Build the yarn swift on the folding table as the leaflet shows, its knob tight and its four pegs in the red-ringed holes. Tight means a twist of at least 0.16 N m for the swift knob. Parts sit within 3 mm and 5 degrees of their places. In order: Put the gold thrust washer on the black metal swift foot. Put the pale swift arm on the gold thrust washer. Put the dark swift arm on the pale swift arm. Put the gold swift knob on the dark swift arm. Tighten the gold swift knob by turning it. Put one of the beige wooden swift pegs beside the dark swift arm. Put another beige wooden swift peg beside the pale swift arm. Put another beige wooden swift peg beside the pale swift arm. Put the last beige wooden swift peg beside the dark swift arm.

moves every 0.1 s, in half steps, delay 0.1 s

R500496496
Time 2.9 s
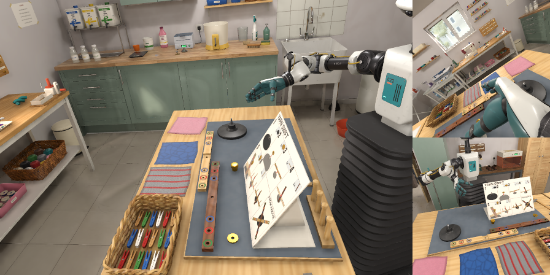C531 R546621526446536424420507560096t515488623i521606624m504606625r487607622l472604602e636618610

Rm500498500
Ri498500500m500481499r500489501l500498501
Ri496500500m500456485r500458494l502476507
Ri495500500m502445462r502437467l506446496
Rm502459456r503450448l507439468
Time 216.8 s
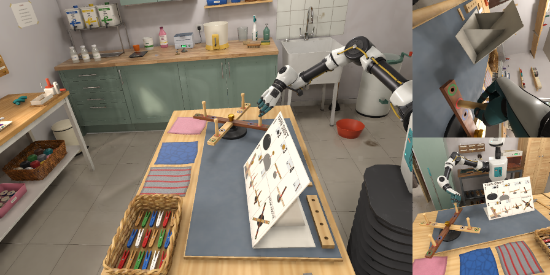C531 R553655554444580520465499407003t515533624i516557625m507545563r489543556l478542551e650583532

Rt501508498i502492498
Rt500503499i500497499
Rt500499500i500501500
Rt500497500i499503500
Rt500495500i499505500
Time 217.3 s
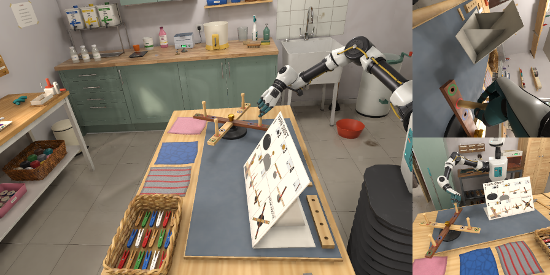C531 R553655554444580520465499407005t515532624i516558626m507545563r489543556l478542551e650583532

Rt500489500i499513499m500498503r500498504l501498504
Rt500493500i499510500m500498505r500499504l500499503
Ri500506500m499499508r500498507l501498506
Rl500500503
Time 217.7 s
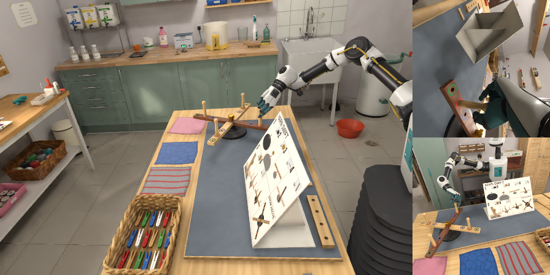C531 R553655554444580520464499407018t515523624i515569625m507543566r490541559l478540554e650583532

Rm500500503r500500504l500500503
Rm500500502r500500502l500500502
Rm500500502r500500502
Rm500500502
Rm500501502r500500502l501500501
R503494497
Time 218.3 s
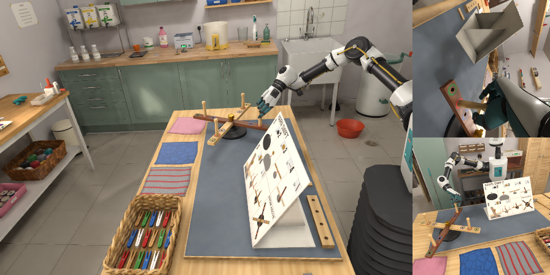C531 R553655554444580520465499407019t515523624i515571626m506543573r490540565l478539558e650583532

R512482492
R523466488
R537448483
R546436481
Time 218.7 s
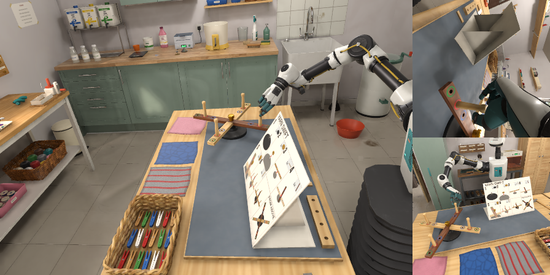C531 R555651553444580520464499407019t515523624i515571626m506544574r490540566l479540559e653582533

R556428476
R563424474
R567426472
R563430474
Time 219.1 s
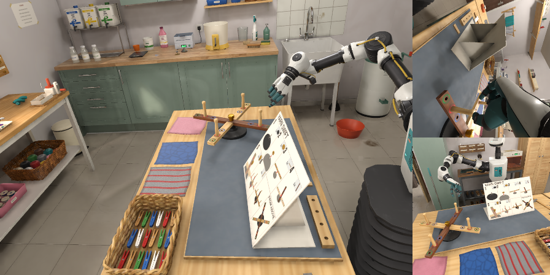C531 R567637549443580521464499407019t515523624i515571626m506544574r490541566l479540559e669582535

R555440477
R544452481
R527472486
hold
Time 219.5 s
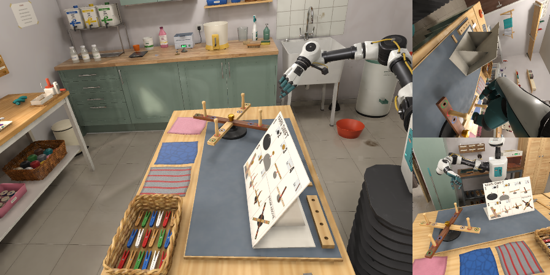C531 R577627545443580521464499407019t515523624i515571626m506544574r490541566l479540559e683587535

hold
hold
hold
hold
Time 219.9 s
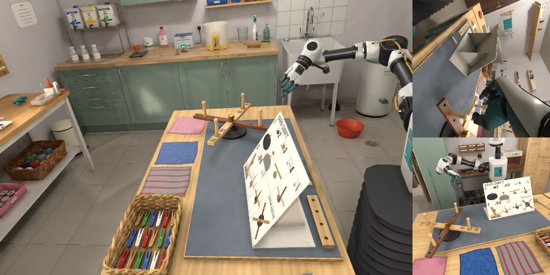C531 R577627545444580520464499407019t515523624i515571626m506544574r490541566l479540559e684587536

hold
hold
hold
hold
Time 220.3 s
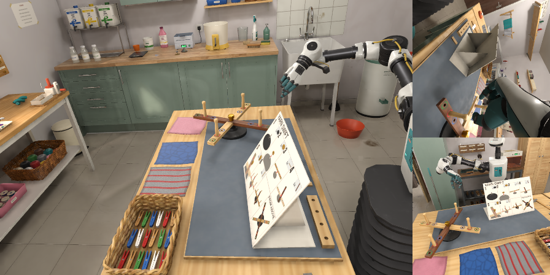C531 R577627545444580520464499407019t515523624i515571626m506544574r490541566l479540559e684587535

hold
hold
hold
hold
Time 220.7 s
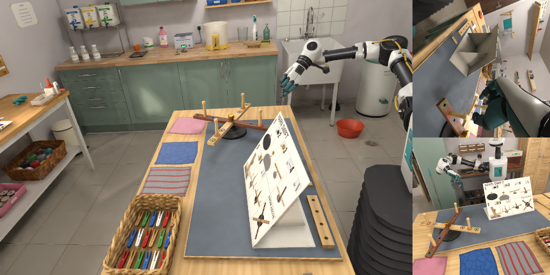C531 R577627545444580520464499407019t515523624i515571626m506544574r490541566l479540559e684587535

done
